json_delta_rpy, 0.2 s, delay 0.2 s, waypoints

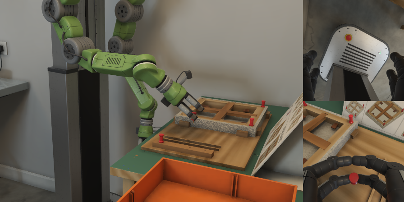R 524 -81 919, 59 49 -64, 64 -77 1, 0, tips 18 -8 130, 18 5 130, -18 12 131, -18 -12 131. L 138 154 571, 6 -17 -98, 43 -89 18, 126, tips 18 74 147, 18 -74 147, -18 -74 147, -18 74 147. Base. Camera 1045 -1185 1308, -53 80 -28, 83 55 2

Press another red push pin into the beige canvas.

{"right": {"position": {"x": -51.5, "y": 42.8, "z": -0.1}, "rotation": {"roll": 0.5, "pitch": 0.1, "yaw": 18.9}, "thumb": {"thumb_x": 0.0, "thumb_y": 2.2, "thumb_z": 0.0}, "index": {"index_x": 0.0, "index_y": -3.4, "index_z": -1.6}, "middle": {"middle_x": 0.0, "middle_y": -4.0, "middle_z": -2.2}, "ring": {"ring_x": 0.0, "ring_y": 4.1, "ring_z": -2.2}}, "left": {"position": {"x": -0.1, "y": 0.0, "z": 0.0}, "ring": {"ring_x": 0.0, "ring_y": 0.1, "ring_z": 0.0}}, "base": {"forward": 0.3, "left": 0.6, "turn_left": 0.0}}
